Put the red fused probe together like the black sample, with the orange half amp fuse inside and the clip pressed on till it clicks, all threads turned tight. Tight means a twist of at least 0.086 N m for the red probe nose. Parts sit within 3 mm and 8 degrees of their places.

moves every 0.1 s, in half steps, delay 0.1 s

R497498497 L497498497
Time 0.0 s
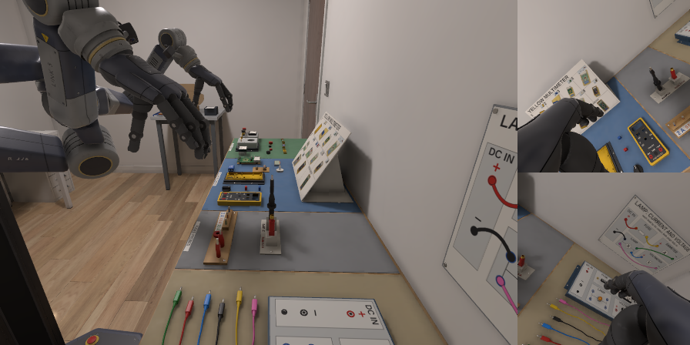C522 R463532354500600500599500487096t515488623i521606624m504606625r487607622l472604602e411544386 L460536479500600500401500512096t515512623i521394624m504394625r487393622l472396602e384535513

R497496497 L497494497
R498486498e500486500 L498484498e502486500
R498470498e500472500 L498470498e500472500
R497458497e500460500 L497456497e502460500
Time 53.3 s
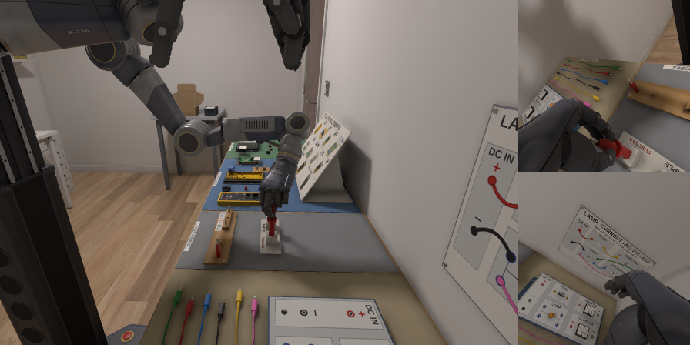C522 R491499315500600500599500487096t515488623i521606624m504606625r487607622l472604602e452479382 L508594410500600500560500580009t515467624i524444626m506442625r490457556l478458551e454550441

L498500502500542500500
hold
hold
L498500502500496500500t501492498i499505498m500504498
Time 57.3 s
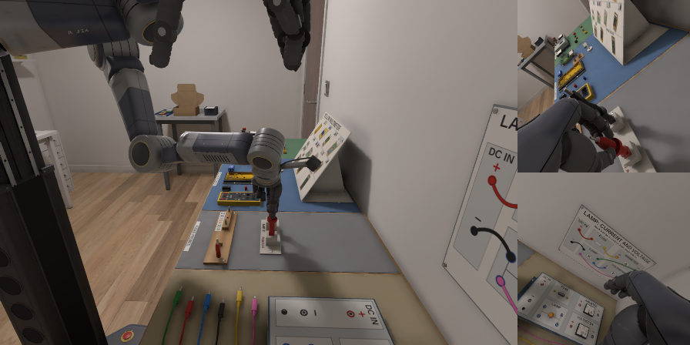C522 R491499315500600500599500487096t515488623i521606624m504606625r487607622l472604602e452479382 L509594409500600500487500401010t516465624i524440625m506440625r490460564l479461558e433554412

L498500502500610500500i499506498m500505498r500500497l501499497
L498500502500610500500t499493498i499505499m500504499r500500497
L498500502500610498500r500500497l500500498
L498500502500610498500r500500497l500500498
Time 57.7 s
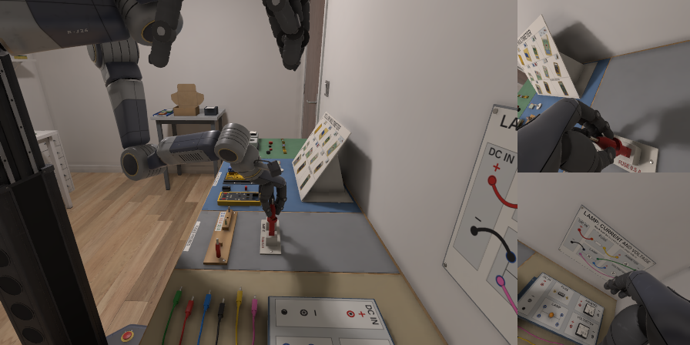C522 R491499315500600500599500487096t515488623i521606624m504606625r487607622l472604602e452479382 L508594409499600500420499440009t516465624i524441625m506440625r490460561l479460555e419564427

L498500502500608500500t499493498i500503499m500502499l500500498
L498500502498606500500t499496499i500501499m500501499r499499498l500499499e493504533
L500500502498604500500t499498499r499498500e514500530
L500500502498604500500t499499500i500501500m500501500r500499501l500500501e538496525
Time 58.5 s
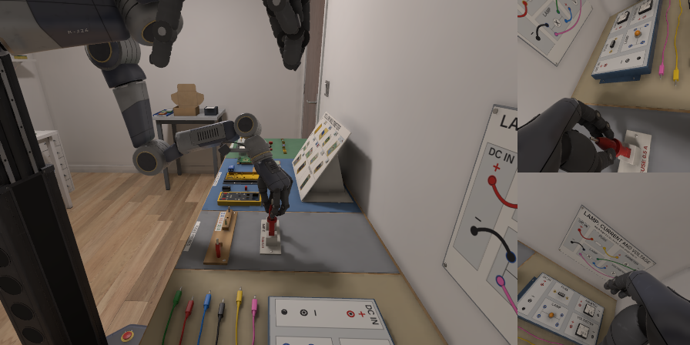C522 R491499315500600500599500487096t515488623i521606624m504606625r487607622l472604602e452479382 L508594409500600501443499582010t515466624i524441625m506440625r490459559l478460554e424565441

L500500500500612500500t499497499i500501500l501500500
L498500500500612500500t499495499i500502500m500502500
L498498500500610500500t499493498i500503499m500503499
L498498500500608500500r500500499l500500499
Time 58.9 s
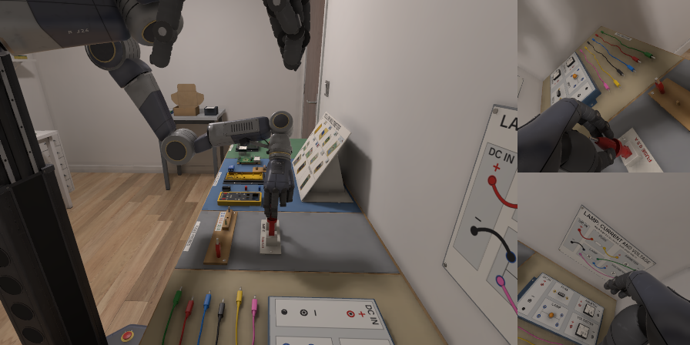C522 R491499315500600500599500487096t515488623i521606624m504606625r487607622l472604602e452479382 L508594409500600500523500597010t515466624i524441625m506440625r490458559l479459554e444556442

L498500500500594500500t499496499i499502499m500502499
L498500500500572500500t499497499i499501500m500501500
L498498500500542498500r500500501l500500501
hold
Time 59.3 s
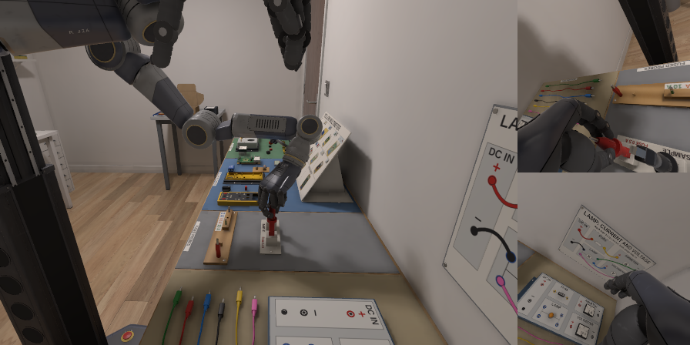C522 R491499315500600500599500487096t515488623i521606624m504606625r487607622l472604602e452479382 L509594410499600500580500560010t515465624i524441625m506440625r490458558l478459553e460544441

L498500500500502500500t500498499r500500502
Li500501500l501501501
Lm500501500r500501502l501501502
Lt499497499i500501499m500501499
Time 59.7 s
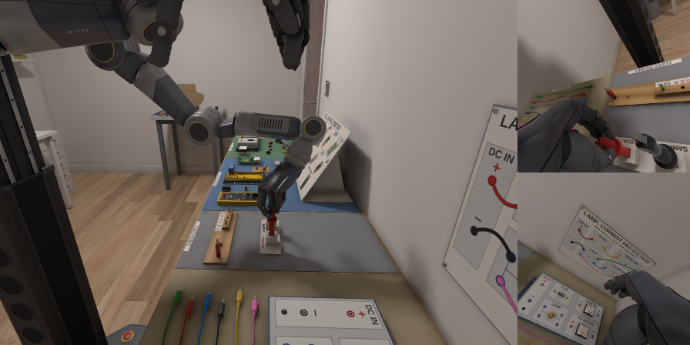C522 R491499315500600500599500487096t515488623i521606624m504606625r487607622l472604602e452479382 L509594410500600500584500554011t515466624i524441626m506440625r490458560l479460554e461542440

hold
Lt500498500i500501500m500501500
L496498501500496500500t500499500i500500501m500500501r500500499l500500499
L496498501500488500500t500501500i500499500m500499500
L496500499500472500500t500503500i500497500m500497500
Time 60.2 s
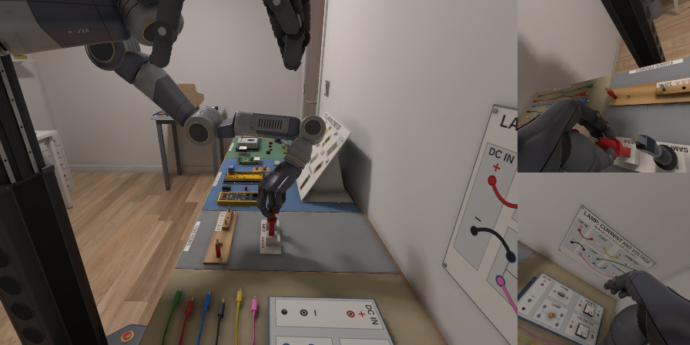C522 R491499315500600500599500487096t515488623i521606624m504606625r487607622l472604602e452479382 L508594410500600500583500556011t515466624i524440626m506440625r490459561l479460555e461543440

L498500500500448498500t500504500i500496500m500496500
L498500500500416498500
L496498501500394500500i500497500r500500502l500500502
L496498501498386500500l500500503
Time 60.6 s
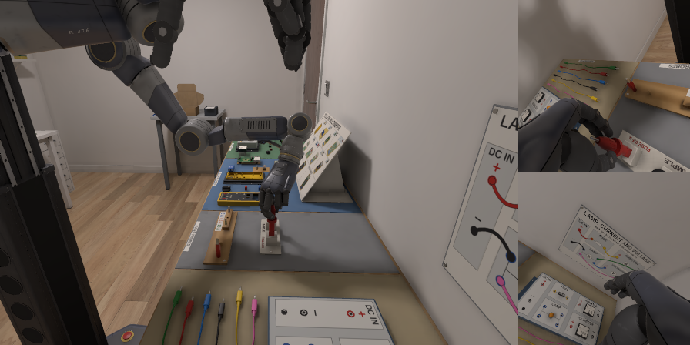C522 R491499315500600500599500487096t515488623i521606624m504606625r487607622l472604602e452479382 L509594409500600500546500589019t515470624i524437626m506436625r490459560l479460555e453550442

L496498499500384500500t500501500r500501503
L496498499500384500500r500501503l500500502
L498498500500386500500l500500502
L498498498500388500500r500500502
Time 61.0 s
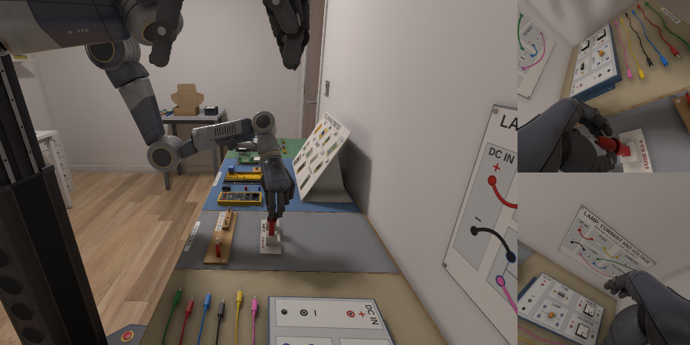C522 R491499315500600500599500487096t515488623i521606624m504606625r487607622l472604602e452479382 L508594410500600500462500593021t515471624i524435626m506436625r491460564l478460558e431563442

L497498497500390500500
L497498497500394500500l501501501
L499498496500398500500e465504484
L499498496500398498500e483500467
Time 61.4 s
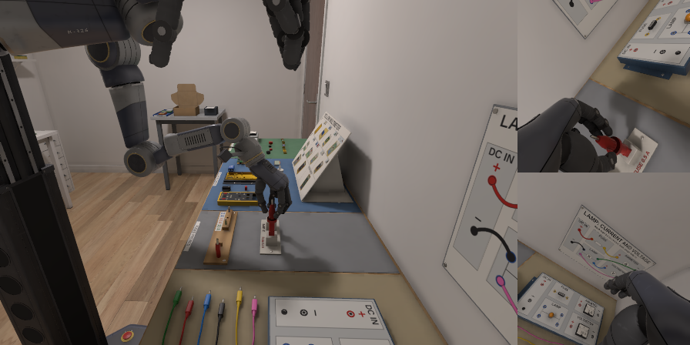C522 R491499315500600500599500487096t515488623i521606624m504606625r487607622l472604602e452479382 L508594410499600500407499536021t515471624i524435626m506436625r491460566l479461560e415567441

L497500495500396500500
L498500498500392502500
L500500498502386500500
L499500496502384500500
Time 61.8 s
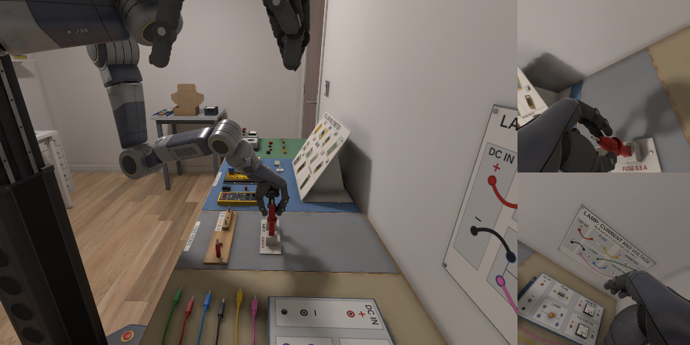C522 R491499315500600500599500487096t515488623i521606624m504606625r487607622l472604602e452479382 L508594410500600499409499459021t515471624i524435626m506436625r491460566l479461560e415566434

L499498496502384502500e567462412
L498498498500382502500
L497498495500384502500
L498496498502400502500
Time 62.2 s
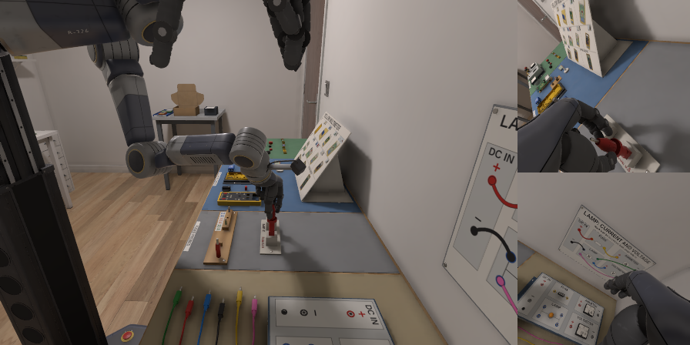C522 R491499315500600500599500487096t515488623i521606624m504606625r487607622l472604602e452480382 L508594409501600499473499404021t515471624i524435626m506436625r491460566l479461560e428559418

L498496500502420502500
L498498502500452500500
L498498502500482500500
hold
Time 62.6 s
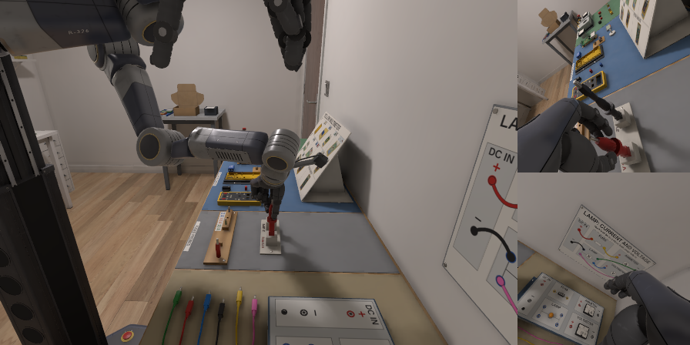C522 R491499315500600500599500487096t515488623i521606624m504606625r487607622l472604602e452479382 L509594409500600500522500402021t515471624i524435626m506436625r491460566l479461560e440548408

hold
L498498500498502500500t500499500i500503500m501502500
L498500500498506500500t500496500i500505500m501505500
L498500502500514500500m500504500
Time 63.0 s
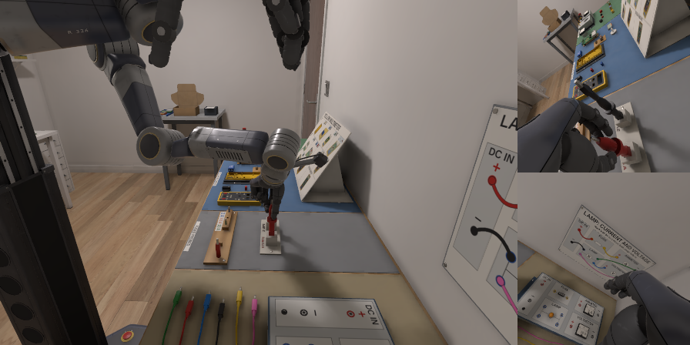C522 R491499315500600500599500487096t515488623i521606624m504606625r487607622l472604602e452479382 L508594409500600500521500402019t515470624i524436626m506437625r491460566l479461560e441548408

L498498502500526500500t501500500i500502499m500501499
L496498501500546500500t501496499i499504499m500502499l500500499
L496500501500568500500t501492498i499505499m500504499r499500498l500500498
L498500502500588500500t501489497i499506498m500505498r500500497l501500497
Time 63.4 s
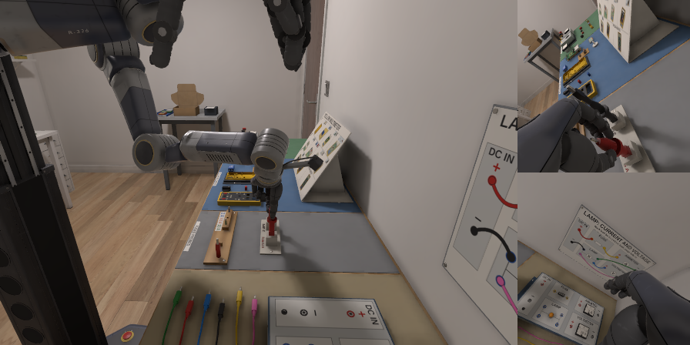C522 R491499315500600500599500487096t515488623i521606624m504606625r487607622l472604602e452479382 L508594409500600500495500400012t516467624i523441625m506440625r491460566l479461559e436552411

L498500502500602498500r500500497
L496500501500608498500t500491497i499506498m500504498r500500497l501500497
L496500501500610500500r500500497
L498500502500610500500t499492498r500500497l500500498
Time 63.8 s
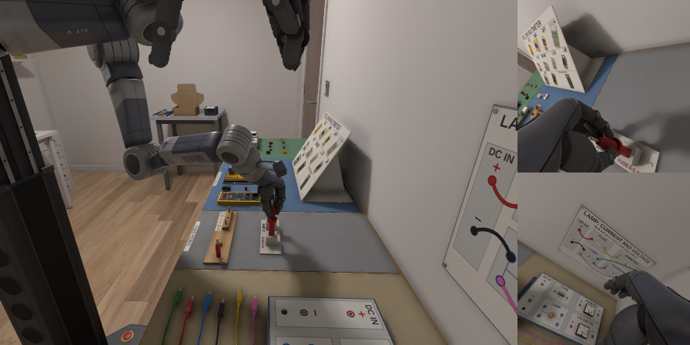C522 R491499315500600500599500487096t515488623i521606624m504606625r487607622l472604602e452479382 L508594409500600500427500432009t516465623i524441625m507441624r490460562l480461556e423563425

L498500502500610500500r500500497l500500498
L498500502500606500500
L500500502498602500500r500499498l500499498e490504537
L500500502498600500500e513500534
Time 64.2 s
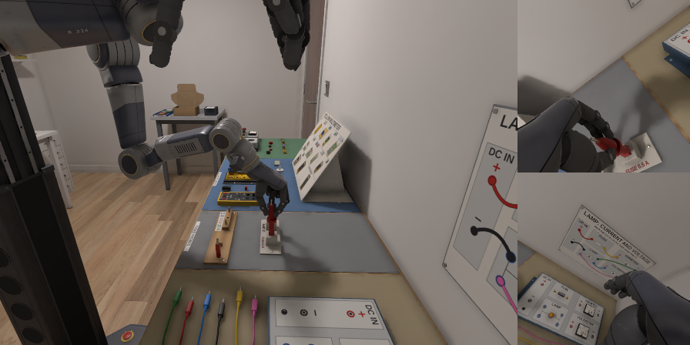C522 R491499315500600500599500487096t515488623i521606624m504606625r487607622l472604602e452479382 L508594409499600500400499506010t516466624i523442625m507441624r491461559l479461553e413567437

L499500504500600500500i499504499m499504499e533498528
L499500504500604500500t499492498r499499499l500499499
L499500504500608500500t499493498m500503499
L500500502498610500500t499494498r499499499l500499499
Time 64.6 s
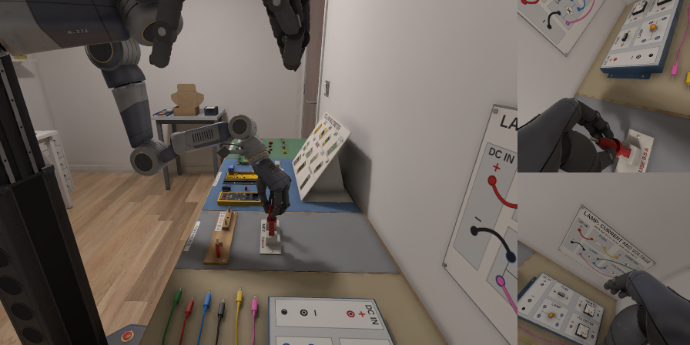C522 R491499315500600500599500487096t515488623i521606624m504606625r487607622l472604602e452480382 L508594409500600500432500574009t516466624i523441625m506442625r490459557l479460552e419567442

L502500502498610500500t499496499i500503499m500502500r500498499l500499499
L500500502500610500500t499497499m500501500r500498500l500499500
L500500502500612500500i500502499r500499501l500500501
L500500500500612500500t499497499r500500502
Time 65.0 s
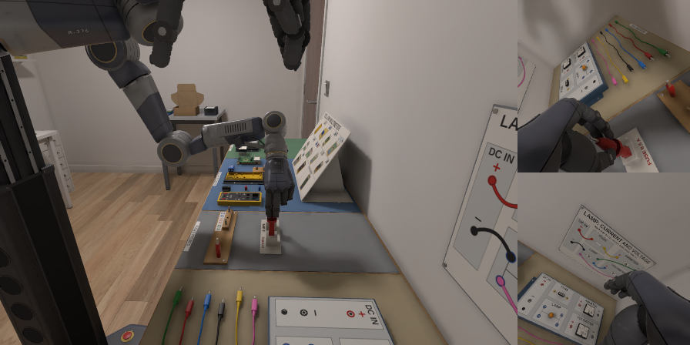C522 R491499315500600500599500487096t515488623i521606624m504606625r487607622l472604602e452479382 L508594410500600500509500600010t515466624i524442625m506441625r490457557l478458551e438560444

L500500500500610500500t499498499r500501502l501501502
L498500500500596500500t499496499m500502499
L498500500500576500500t499494498i499504499m500503499r500500499l501500500
L498500500500548500500t499493498l500499499
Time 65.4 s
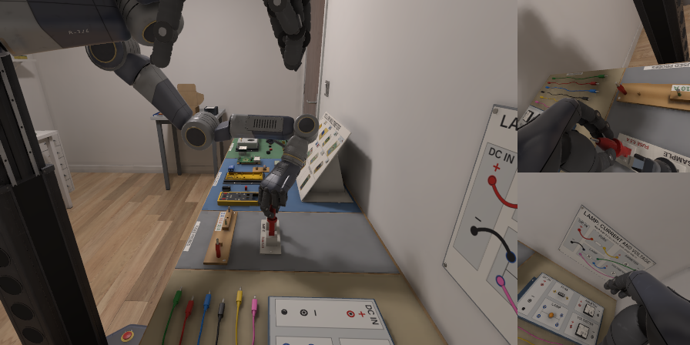C522 R491499315500600500599500487096t515488623i521606624m504606625r487607622l472604602e452479382 L509594409500600500575501566010t515467624i524441625m506441625r490458559l479459553e457547444

L498500502500520498500t499494498m500502499r500499498
Ll500500499
L498500502t499495499l500500499
Li500503499
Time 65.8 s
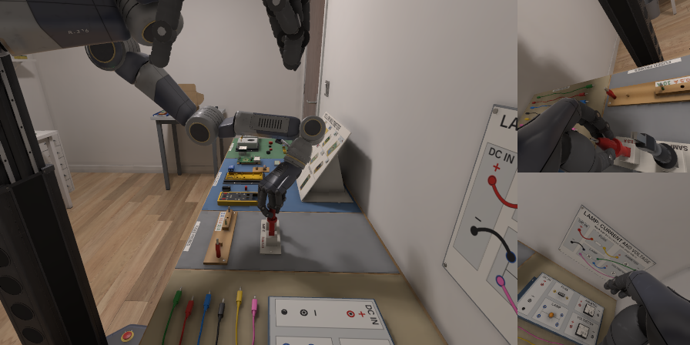C522 R491499315500600500599500487096t515488623i521606624m504606625r487607622l472604602e452479382 L509594410500600500584500554010t515466624i523442625m506441625r490457557l478459552e461542442

L498500500500498500500t500498500i500501500m500501500
L498500500500494500500t500500499i500499500m500499500l500500501
L498500500500482500500t500502500i500498500m500498500
L498500500500466500500t500503500i500497500m500497500
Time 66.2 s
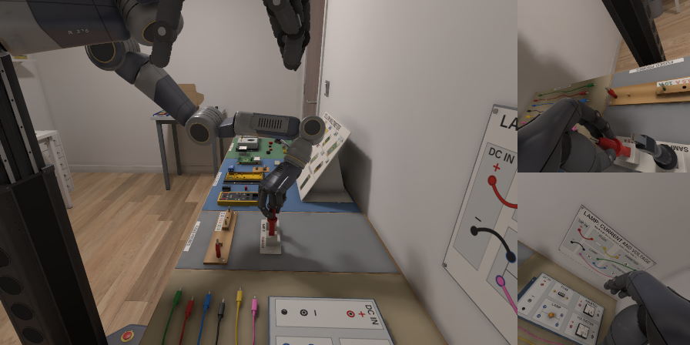C522 R491499315500600500599500487096t515488623i521606624m504606625r487607622l472604602e452479382 L509594410500600500582500557012t515467624i524441625m506440625r490457557l478459552e461543442

L496500499500440500500t500503500
L496500501500408500500t500501500m500498500
L496498501500390500500i500497500m500498500r500501502l500500501
L496498501500386500500t500501500m500498500
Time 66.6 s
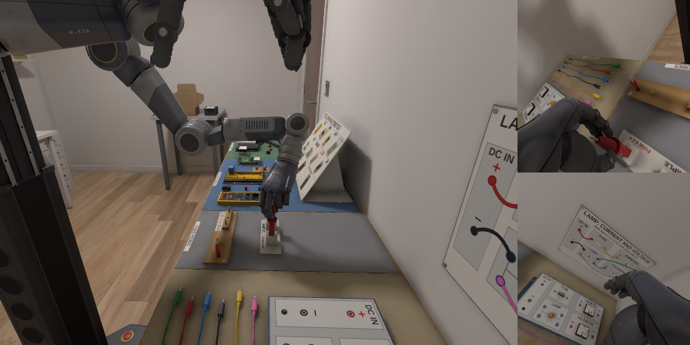C522 R491499315500600500599500487096t515488623i521606624m504606625r487607622l472604602e452479382 L509594410500600500541500591017t515470624i524438625m506437625r490457557l478459552e452551445

L496498499500384500500r500502506l501502504
L497498497500384500500r500500504l501501503
L497498497500386500500t500501501r500501503
L497498497500388500500m500499501r500500502l500500502
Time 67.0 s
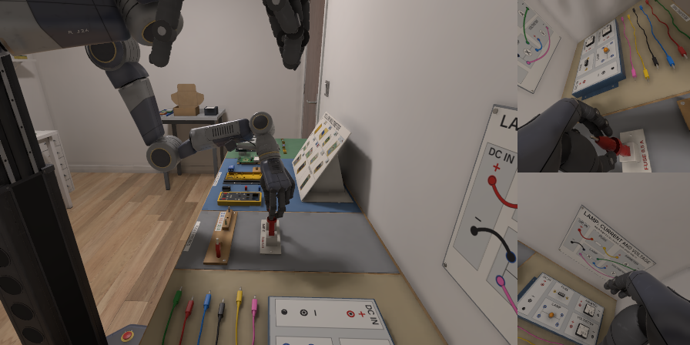C522 R491499315500600500599500487096t515488623i521606624m504606625r487607622l472604602e452479382 L508594410499600500456500590020t515471624i524436625m506436625r490459562l478460556e430564444

L497498497500390500500
L498498498500394500500r500500502l500500502e449506482
L499498496500396498500r500500502e470502471
L499498496502396500500e490498463
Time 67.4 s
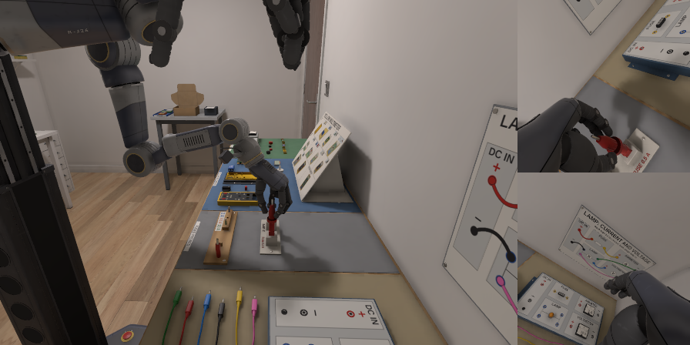C522 R491499315500600500599500487096t515488623i521606624m504606625r487607622l472604602e452479382 L508594410499600499405500530021t515471625i524436625m506435626r490459564l478460558e414567441

L499500496502394500500l500501501
L499500496502388500500
L498500498500384500500l501501501
L499498496500384500500
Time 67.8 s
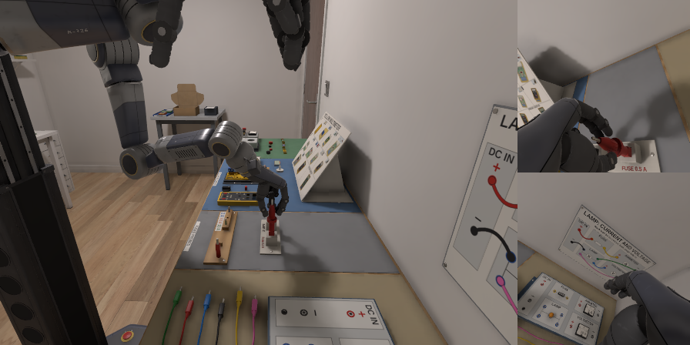C522 R491499315500600500599500487096t515488623i521606624m504606625r487607622l472604602e452479382 L508594410500600499413500451021t515471625i524436625m506435626r490459565l478461559e416566433

L499498496502384502500e571456409
L499498496501382504500
L497498495500388502500
L496496499502408502500
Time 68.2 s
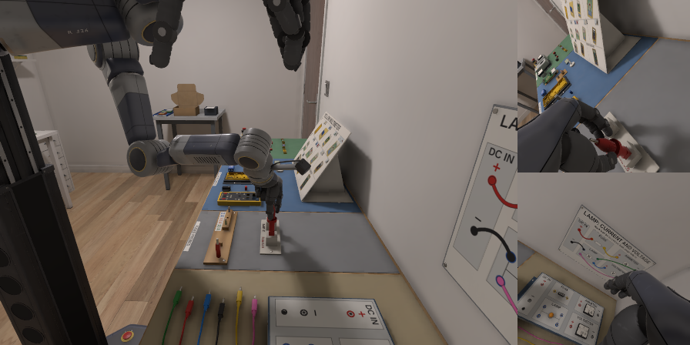C522 R491499315500600500599500487096t515488623i521606624m504606625r487607622l472604602e452479382 L509594409500600499481499402021t515471625i524436625m506435626r490459566l479461560e430558416

L496496499502432502500
L498498500500464500500
L498498502
hold
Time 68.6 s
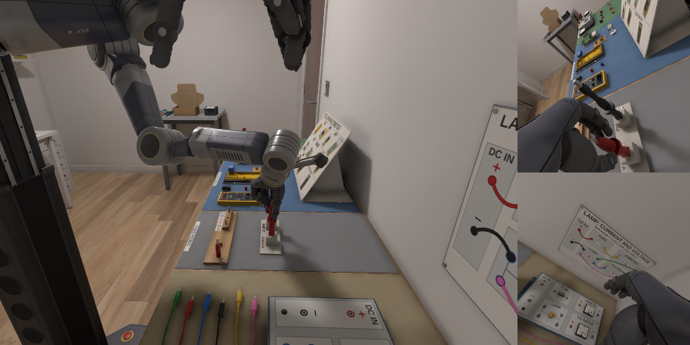C522 R491499315500600500599500487096t515488623i521606624m504606625r487607622l472604602e452479382 L509594409500600500523500403021t515471625i524436625m506435626r490459566l479461560e441548408

hold
L498498500500502500500t500495500i500505500m500505500
L498500500500506500500t501495499i500502500m500503499
L498500500500514500500t500496500i500503500m500504500
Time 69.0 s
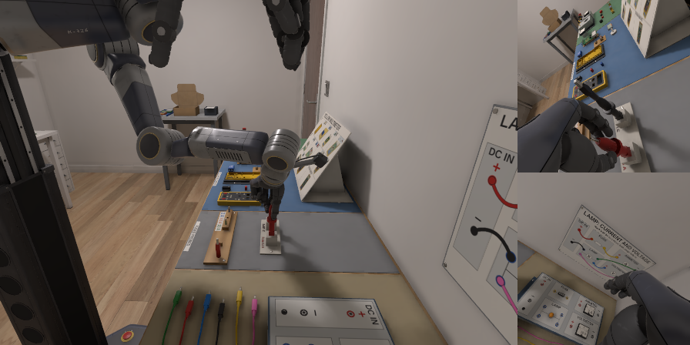C522 R491499315500600500599500487096t515488623i521606624m504606625r487607622l472604602e452479382 L508594409500600500521500402016t515469625i524438625m506437626r490459566l479461560e441548408

L498498502500526500500t500496499m500502499
L498498502500546500500t501493498i499504499m500504499r500500498l500500498
L498500502498568500500t501492498r500500497
L496500501498588500500t500494498l501500497
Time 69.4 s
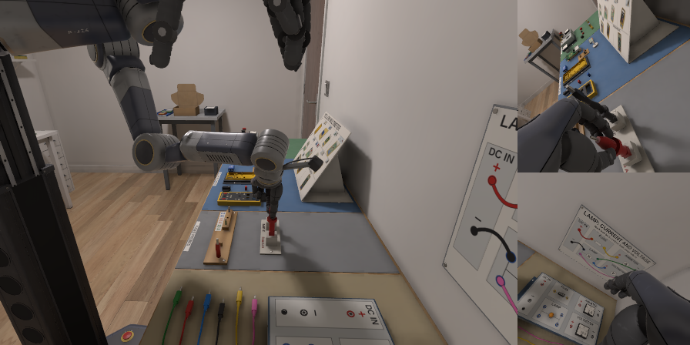C522 R491499315500600500599500487096t515488623i521606624m504606625r487607622l472604602e452479382 L509594409500600500495500400011t516465624i524439625m506440625r490459565l479461558e436552411

L496498501500602500500t499493498i499504499m500503499r500500497
L498500502500608500500m500504499r500500497l501499497
L498500502500610498500t499492498i500505499
L498500502500610498500r500500497l500500498
